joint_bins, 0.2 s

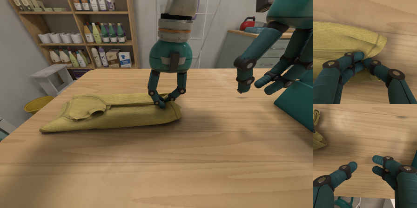R joints 94 71 -81 128 -89 79 -21, 366 -187 113, 1 -1 -100, 14 -99 1, 28, tips 0 -23 145, 12 22 146, -12 22 146. L joints 90 26 -78 91 -100 86 -4, 421 -24 30, 0 5 -100, 5 -100 -5, 0, tips 0 6 146, 12 -9 146, -12 -8 147. Torso joints 470. Base. Head 0 40. Camera 193 0 210, 77 0 -64, 0 -100 0

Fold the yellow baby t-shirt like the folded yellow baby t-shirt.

128 128 128 128 128 128 128 57 128 128 128 128 128 128 128 128 128 129 136 133 137 132 128 128 0 128 128 128 128 128 128 128 128 128 128 128 128 128 128 128
